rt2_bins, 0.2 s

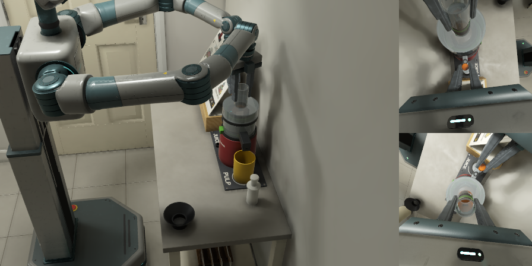R 709 -65 319, 0 0 -100, 93 36 0, 51. L 708 52 267, 1 -36 -93, -100 -4 0, 19. Base. Camera 354 -1388 1242, 11 77 -63, 99 -14 0

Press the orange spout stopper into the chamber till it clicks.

0 128 128 128 128 128 128 173 129 121 118 128 128 128 255 128 128 128
